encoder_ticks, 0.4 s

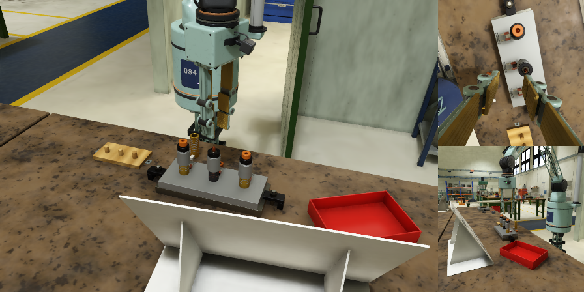R joints -23 39 101 0 40 134, 747 300 183, 0 0 -100, 93 -36 0, 45. Torso joints 222. Camera 1493 550 624, -80 -26 -54, -32 95 1
1789,2494,3202,2046,2499,3571,45,222

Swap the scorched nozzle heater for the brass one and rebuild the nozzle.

1795,2539,3157,2048,2496,3580,45,222
